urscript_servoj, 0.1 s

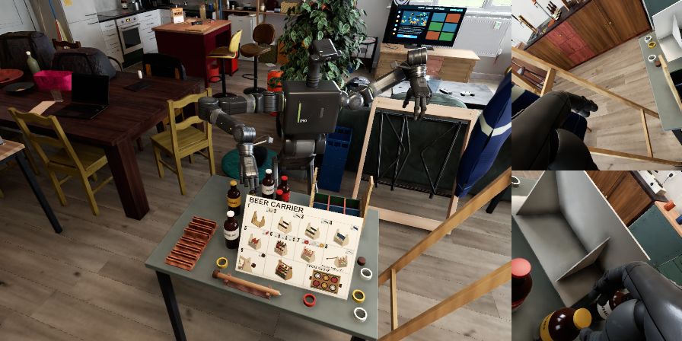R joints 105 68 -102 105 75 -58 34, 511 -328 210, 0 0 -100, 99 13 0, 37, tips 15 21 124, 24 73 126, 6 73 126, -10 40 66, -21 40 59. L joints 18 119 22 113 114 -79 31, 337 355 460, 0 0 -100, -100 0 0, 96, tips 15 12 123, 24 -105 124, 6 -106 125, -10 -40 66, -21 -39 60. Torso joints 314. Base. Camera 1476 -379 993, -81 5 -59, 6 100 1
servoj([1.8371, 1.1908, -1.7725, 1.8347, 1.3108, -1.0123, 0.6016]) # right
rq_move(158) # right
set_thumb([0.015, 0.021, 0.124]) # right
set_index([0.024, 0.073, 0.126]) # right
set_middle([0.006, 0.073, 0.126]) # right
set_ring([-0.010, 0.040, 0.066]) # right
set_little([-0.021, 0.040, 0.059]) # right
servoj([0.3077, 2.0700, 0.3812, 1.9663, 1.9925, -1.3741, 0.5388]) # left
rq_move(0) # left
set_thumb([0.015, 0.012, 0.123]) # left
set_index([0.024, -0.105, 0.124]) # left
set_middle([0.006, -0.106, 0.125]) # left
set_ring([-0.010, -0.040, 0.066]) # left
set_little([-0.021, -0.039, 0.060]) # left
set_torso([0.314])
set_base([0.000, 0.000, 0.0000])

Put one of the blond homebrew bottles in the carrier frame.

servoj([1.8133, 1.1925, -1.7791, 1.8379, 1.2882, -0.9888, 0.6134]) # right
set_index([0.024, 0.072, 0.126]) # right
set_middle([0.006, 0.073, 0.125]) # right
set_little([-0.022, 0.040, 0.058]) # right
set_index([0.023, -0.106, 0.124]) # left
set_ring([-0.010, -0.041, 0.066]) # left
set_little([-0.021, -0.039, 0.059]) # left
set_base([0.000, 0.000, 0.0001])
